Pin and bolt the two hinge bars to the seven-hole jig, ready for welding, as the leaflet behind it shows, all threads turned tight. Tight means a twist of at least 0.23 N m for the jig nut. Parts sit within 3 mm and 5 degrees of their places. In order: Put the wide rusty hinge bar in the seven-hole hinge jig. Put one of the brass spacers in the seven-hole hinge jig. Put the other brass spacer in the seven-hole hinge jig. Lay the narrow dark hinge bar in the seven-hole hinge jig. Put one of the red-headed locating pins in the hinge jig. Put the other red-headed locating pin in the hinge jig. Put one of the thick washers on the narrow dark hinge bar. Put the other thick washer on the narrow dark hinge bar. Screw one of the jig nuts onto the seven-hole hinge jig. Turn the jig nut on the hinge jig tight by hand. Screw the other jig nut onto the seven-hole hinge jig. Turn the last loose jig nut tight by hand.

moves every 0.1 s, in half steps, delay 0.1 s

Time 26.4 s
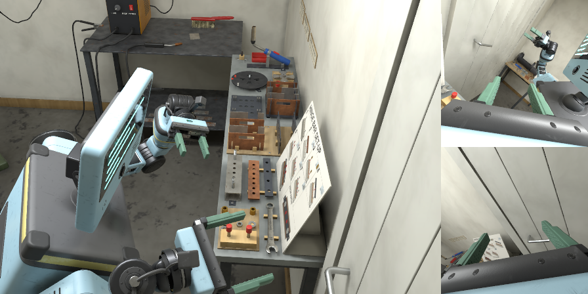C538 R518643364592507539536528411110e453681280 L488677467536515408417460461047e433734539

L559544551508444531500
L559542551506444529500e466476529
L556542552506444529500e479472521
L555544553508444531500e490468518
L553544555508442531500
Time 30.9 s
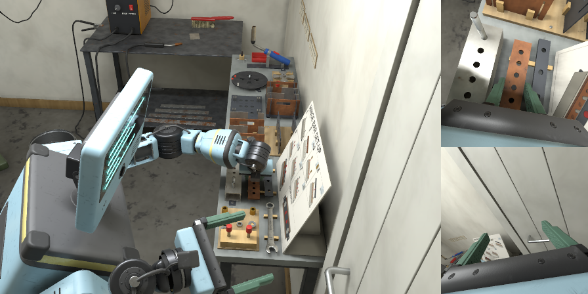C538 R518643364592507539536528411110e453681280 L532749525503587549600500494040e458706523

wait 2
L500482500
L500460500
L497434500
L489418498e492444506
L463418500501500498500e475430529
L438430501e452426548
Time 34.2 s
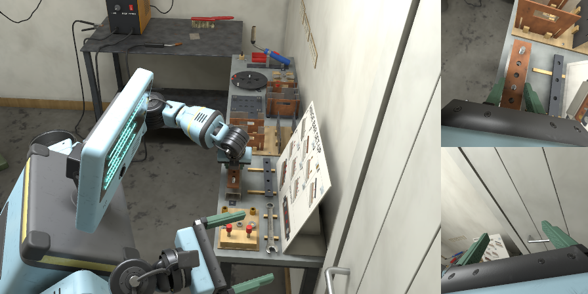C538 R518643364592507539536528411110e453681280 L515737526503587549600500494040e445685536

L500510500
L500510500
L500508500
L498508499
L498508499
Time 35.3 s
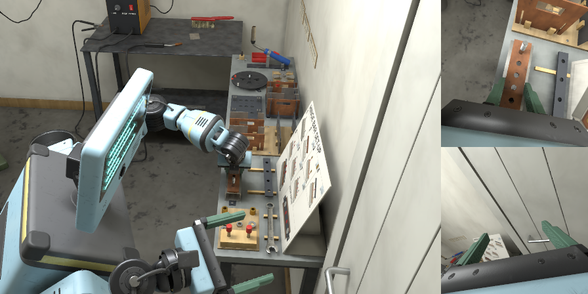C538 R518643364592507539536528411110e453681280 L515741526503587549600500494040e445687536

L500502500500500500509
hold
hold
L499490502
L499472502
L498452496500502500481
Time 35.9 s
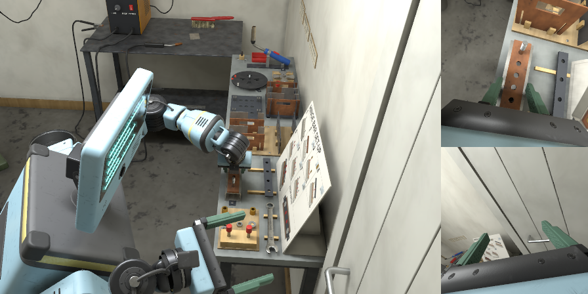C538 R518643364592507539536528411110e453681280 L515739526503587549600500494049e445686536

L496438486500506500500
L494446468501522498500
L491472444503544500500e485476505
L487492427504556498500e486484507
L486498419503560497500e484488510
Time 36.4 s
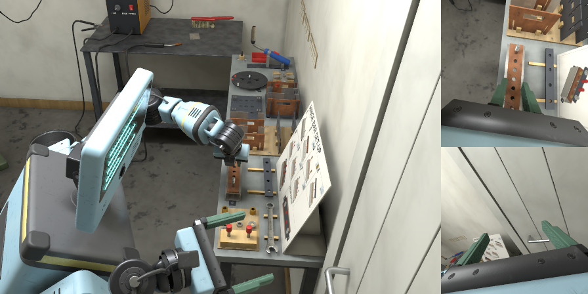C538 R518642364592507539536528411110e453681280 L513728516515586548596500471030e442679536

L486502416501562498500
L484502415501562498500
L485506417503562497500
L487514424503562497500
L490528438501560498500
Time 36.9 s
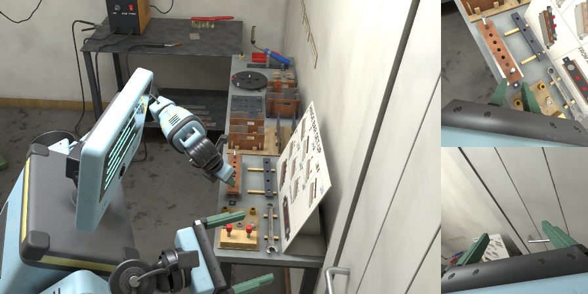C538 R518643364592507539536528411110e453681280 L508729493542585533563500422030e440679538

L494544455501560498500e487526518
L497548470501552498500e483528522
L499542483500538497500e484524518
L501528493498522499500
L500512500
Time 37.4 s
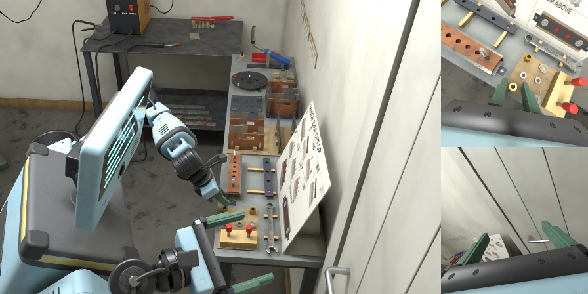C538 R518643364592507539536528411110e453681280 L507740484554583512522500402030e436686543

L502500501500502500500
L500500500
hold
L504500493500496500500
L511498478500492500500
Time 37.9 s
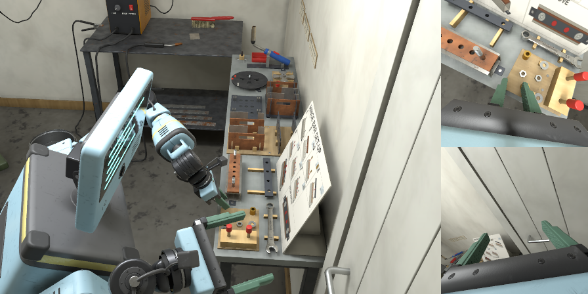C538 R518643364592507539536528411110e453681280 L508740483554583511521500402030e437686542

L516498469500490500500
L516500469500488500500
L511500478
L504498490500496500500
hold
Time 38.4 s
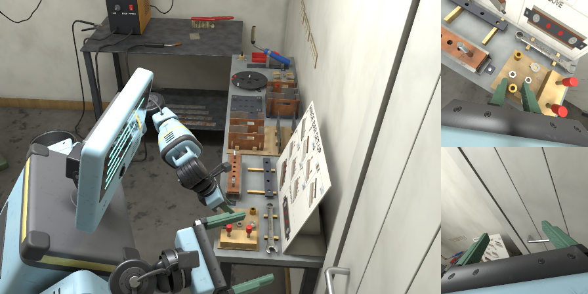C538 R518643364592507539536528411110e453681280 L511740477553584516528500404030e444685536

L500500500
hold
L500506500500502500500
L497516500
L497524500
L500526500
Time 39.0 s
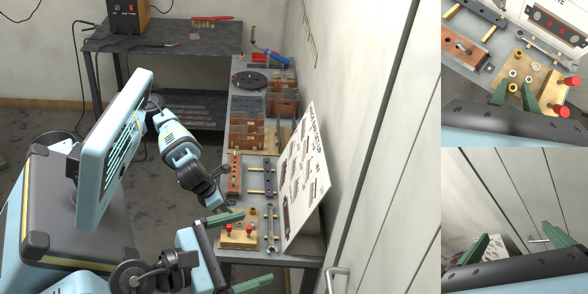C538 R518643364592507539536528411110e453681280 L510743477553583515528500404030e445687536

L500522500
L500518500
L500512500e501500498
hold
hold
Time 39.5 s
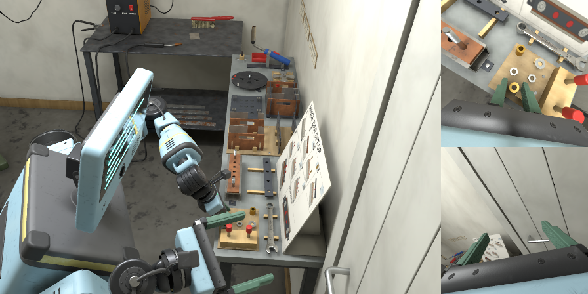C538 R518643364592507539536528411110e453681280 L510747477553583515528500404030e445688536

hold
L500500500498500499470
hold
hold
hold
hold
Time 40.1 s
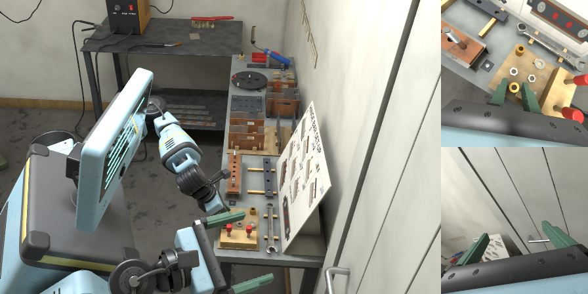C538 R518643364592507539536528411110e453681280 L510747477553583515528499404029e445688537

hold
hold
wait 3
L500480500
L500458500
L500436503
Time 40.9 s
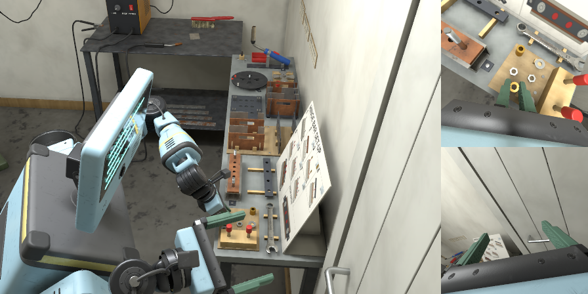C538 R518643364592507539536528411110e453681280 L511744477553583515528499404018e444686537

L501424514e482460503
L503432545500498500500e463468521
L508452576500494500500e453486533
L510472594500492500500e449500537
L509480601500492500500e447506536
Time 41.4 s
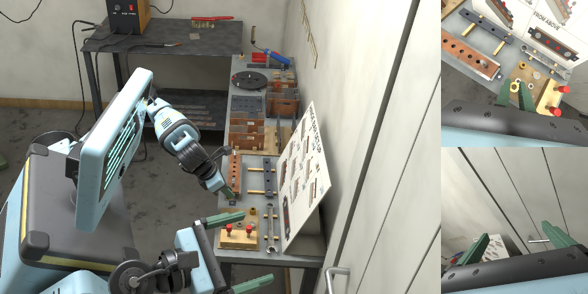C538 R518643364592507539536528411110e453681280 L512728489553583516530499405018e434681543

L511484603500492500500e450510533
L509486601500490500500e454510529
L509486601501490498500e459508523
L511484603503492500500e464510519
L511484603502492501500e471508515
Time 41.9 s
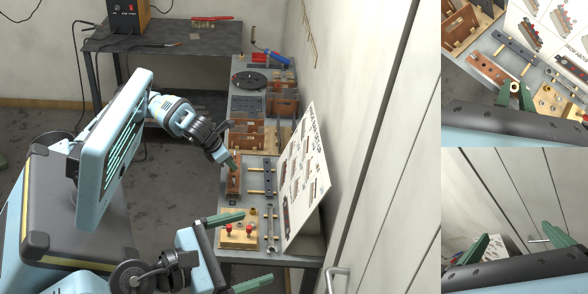C538 R518643364592507539536528411110e453681280 L515724517551583521538500408018e422683550

L511486600500492500500e473506513
L509492593501492498500e478506510
L508498582501492498500
L505512552500494500500
L501522523500496500500
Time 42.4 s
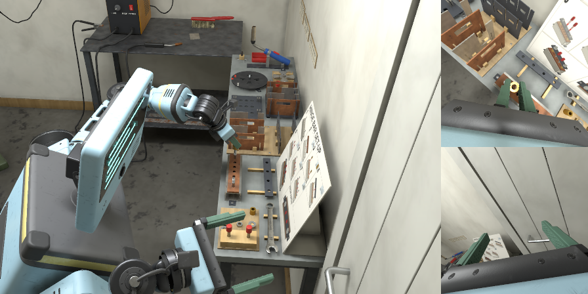C538 R518643364592507539536528411110e453681280 L517722542549583525545500411018e417686553

L500518506
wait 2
L500500500
hold
L500502500
L499506502498498499500
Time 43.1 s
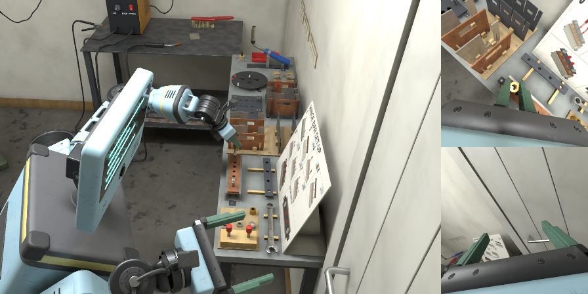C538 R518643364592507539536528411110e453681280 L518725544549583525546500411018e417687553

L499508502
L499510502
L497512500
L497512500
L500512500
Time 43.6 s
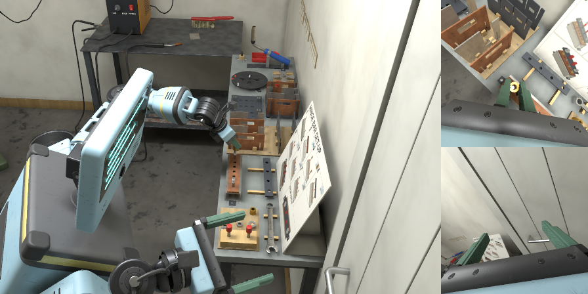C538 R518643364592507539536528411110e453681280 L517727544549583525547499411018e416688554

L500512500
L500510500
L500510500
L500510500
L500512500
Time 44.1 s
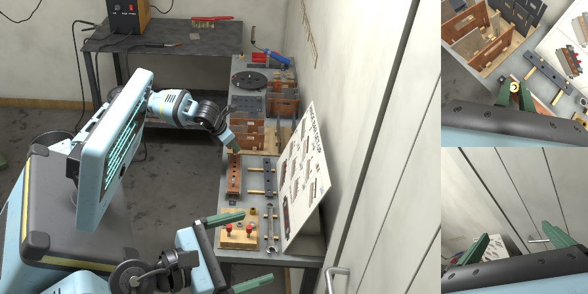C538 R518643364592507539536528411110e453681280 L517730544549583525546499411018e416689554

L500512500
L500512500
L500510500
L501510498
L501510498
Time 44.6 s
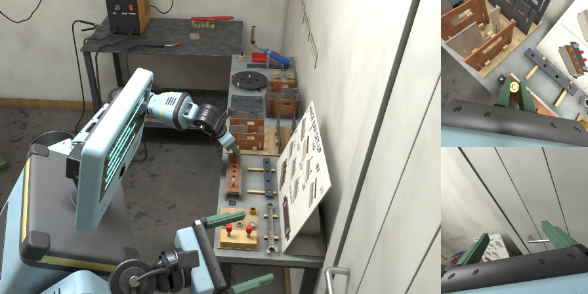C538 R518643364592507539536528411110e453681280 L517734544549583525547499411018e416691554

L500512500
L500512500
L500512500
L500510500
hold
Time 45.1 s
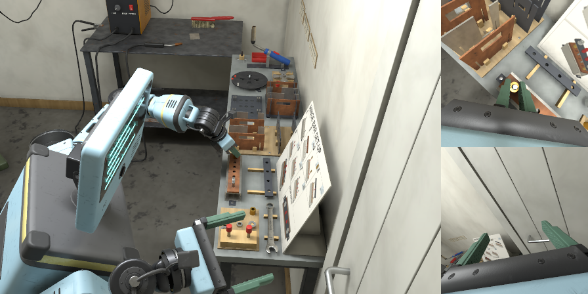C538 R518643364592507539536528411110e453681280 L517737544549583525546499411018e416692554

hold
L500502500500498500512
hold
hold
hold
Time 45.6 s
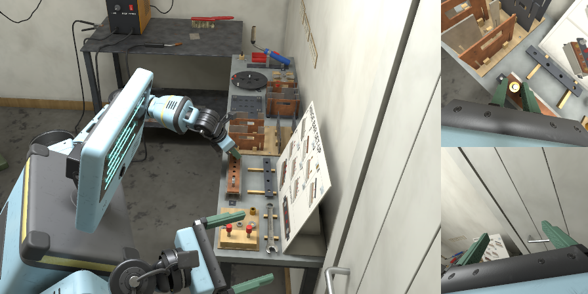C538 R518643364592507539536528411110e453681280 L517737544549583526547500412030e416692554

L500494500
L500476500
L501456496500502500500e501476496
L505440486
L508438467500504500500
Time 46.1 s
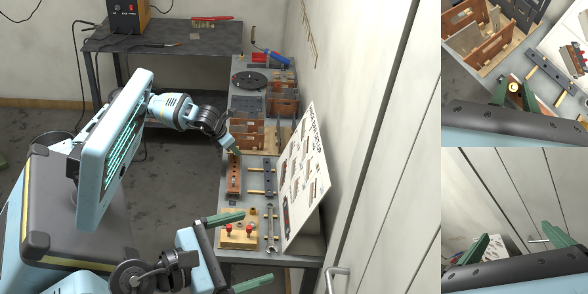C538 R518642364592507539536528411110e453681280 L517731543549583525547499411030e417688553

L515470434501508498500
L524504406501512498500
L526520395501514498500e545494479
L526520395501514498500e549492474
L526520395501514498500e552496471
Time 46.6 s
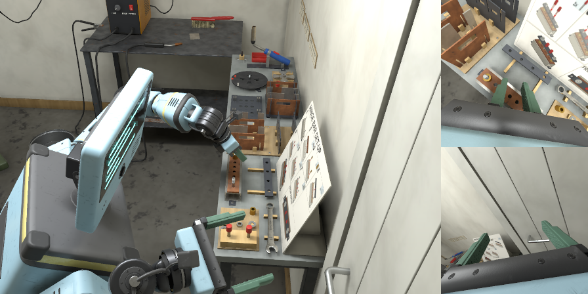C538 R518643364592507539536528411110e453681280 L522727521553582521538500407030e428685548

L524520394500514497500e556500467
L524520394500514497500e556502464
L526520395500514497500e558502458
L523528404501512498500e555508458
L520532422501512498500e546512463
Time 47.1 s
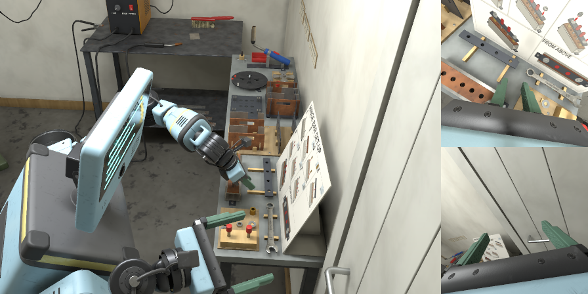C538 R518643364592507539536528411110e453681280 L529733492557581515525500403030e444685537

L511536454500510497500e524516481
L503534484500506497500e508516497
L500518497
L500506500500502500500
hold
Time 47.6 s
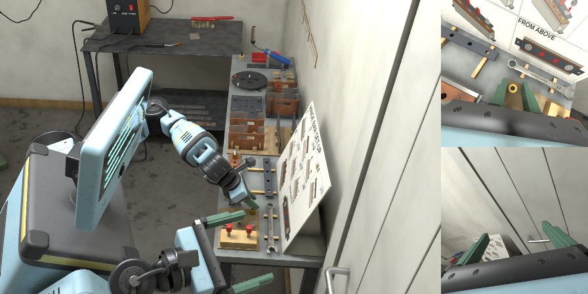C538 R518642364592507539536528411110e453681280 L531740484559580511519500402030e447688535

hold
L498510499
L498522499
L498530499
L498530499
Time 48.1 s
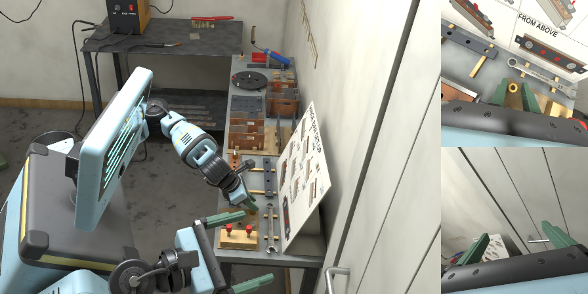C538 R518643364592507539536528411110e453681280 L531743483559580511519500402030e447691535

L498524499
L500518500
L500510500
hold
hold
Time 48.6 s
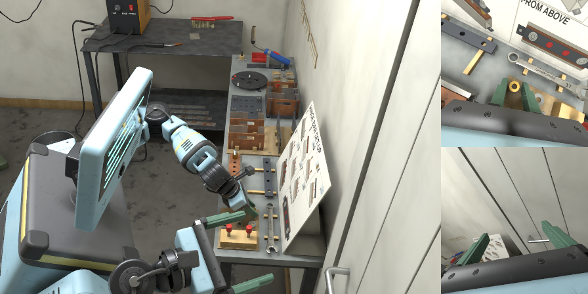C538 R518643364592507539536528411110e453681280 L531748483559580511519500402030e448693535

L500500500500500500471
hold
hold
hold
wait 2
L499480502
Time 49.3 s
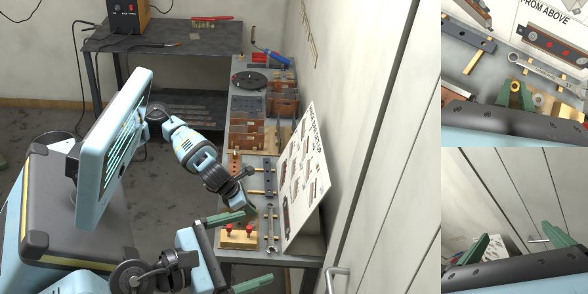C538 R518643364592507539536528411110e453681280 L531748483559580511519500402018e448693535

L496458505
Re500502500 L483442522e474466517
L470434543e454460531
L457432561499498502500
L449436567499496502500
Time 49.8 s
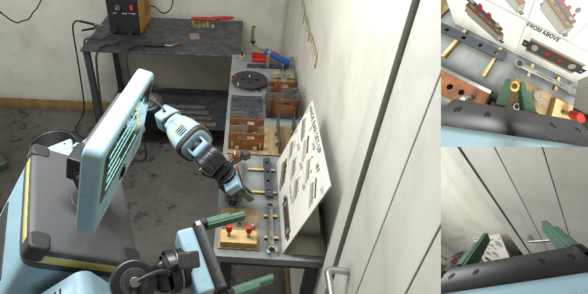C538 R518643364592507539536528411110e453681280 L525733492559580511519500402018e438685541

L449442567500496500500
L456454560
L472484542500498500500
L486514522
L495518509
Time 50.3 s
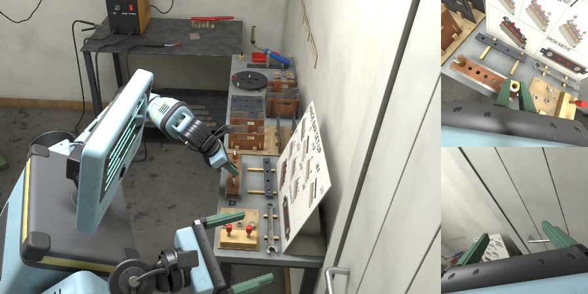C538 R518643364592507539536528411110e453681280 L515725505558580512522499402018e424685549

hold
hold
hold
L501504498502498501500
L501508498e505494497
L500512497e500494500
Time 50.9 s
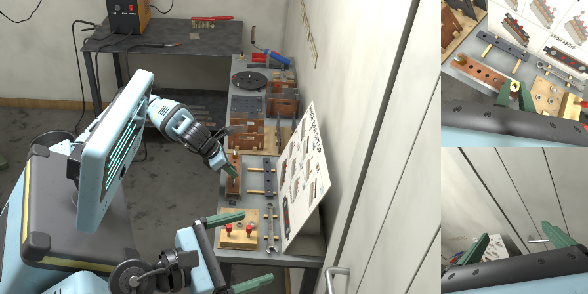C538 R518642364592507539536528411110e453681280 L515727505558581514523500403018e425685549

L500512497e499500502
L500512500
L500510500
L500512500
L500512500
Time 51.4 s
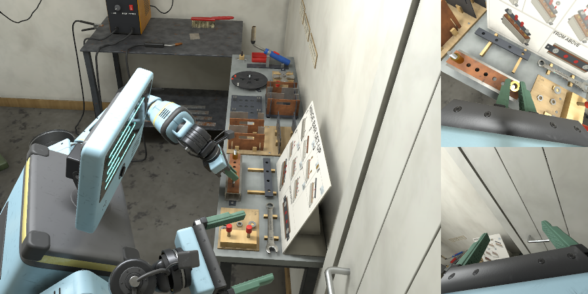C538 R518643364592507539536528411110e453681280 L515730505558580514523500403018e425685549

L500512500
L500512500
L500512500
L500510500
L500510500
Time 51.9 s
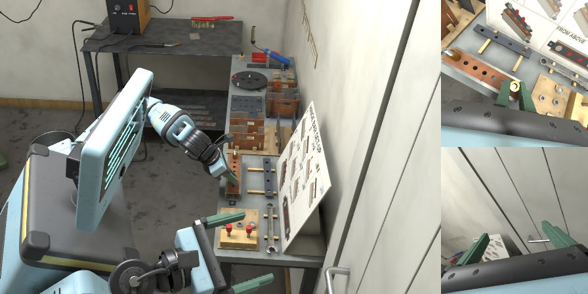C538 R518643364592507539536528411110e453681280 L515733505558581514523500403018e425687550

L500510500
L500512500
L500512500
L500510500
L500510500
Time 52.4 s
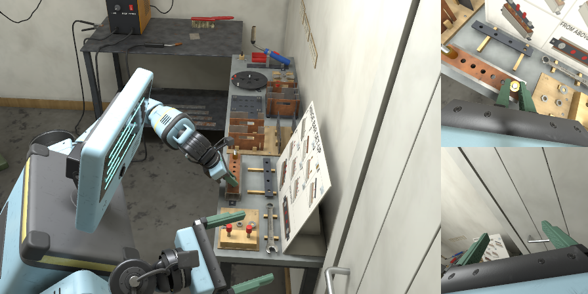C538 R518643364592507539536528411110e453681280 L515737505558581514522500403018e426688550

L500512500
L500508500
L500504500
hold
hold
L500500500500500500512
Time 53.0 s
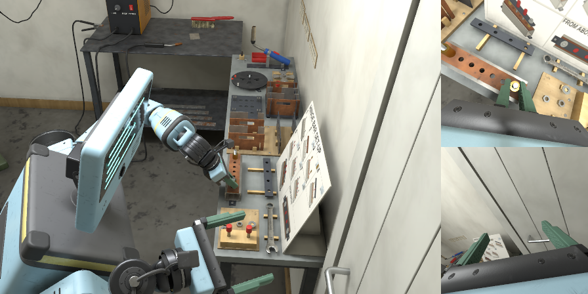C538 R518643364592507539536528411110e453681280 L515738505558580514523500403018e426689550

hold
hold
hold
L500498500
L500484500
L500466500
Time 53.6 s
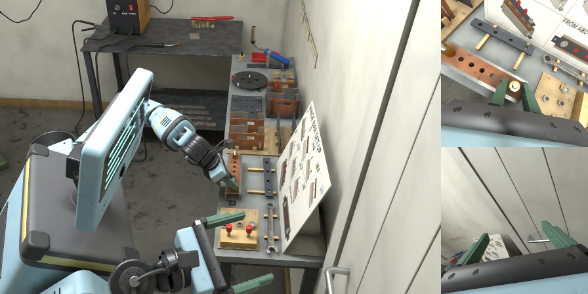C538 R518643364592507539536528411110e453681280 L515738505558580514522500403030e426689550

L500446500
L502436501500498500509e497468495
L513450509498488499500e506470490
L528474519495474496500
L542498531494458495500
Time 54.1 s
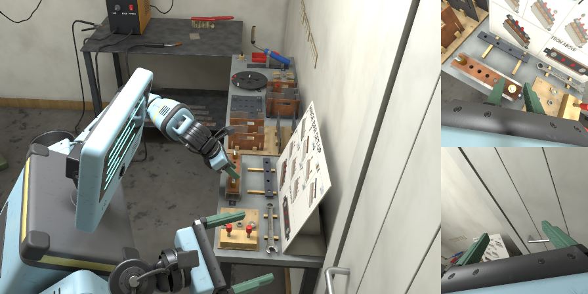C538 R518643364592507539536528411110e453681280 L517725507558580517529499404039e427683548

L552512538492448493500
L555518540492444493500
L554520542494444492500
L554520542494444492500e554504460
L555520540492444493500
